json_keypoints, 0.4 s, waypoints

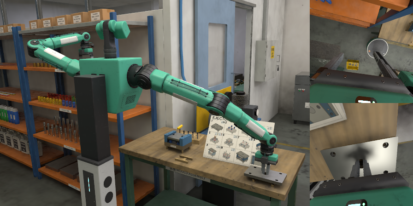R 387 -818 43, -1 0 -100, -3 -100 0, 11. L 303 499 644, 0 0 -100, 0 -100 0, 110. Base. Camera -1069 -1122 773, 79 57 -22, 58 -82 -4
{"right": {"points": [387.2, -818.6, 163.1, 387.0, -802.6, 43.2, 386.0, -833.8, 43.1]}, "left": {"points": [302.9, 498.3, 763.9, 302.5, 433.6, 643.8, 302.5, 563.6, 644.0]}, "base": [0.0, 0.0, 0.000]}

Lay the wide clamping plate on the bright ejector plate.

{"right": {"points": [387.6, -758.7, 217.1, 388.8, -736.0, 97.2, 386.9, -781.0, 97.1]}, "left": {"points": [300.7, 501.7, 763.3, 300.5, 436.6, 643.3, 300.5, 566.6, 643.3]}, "base": [0.0, 0.2, 0.000]}
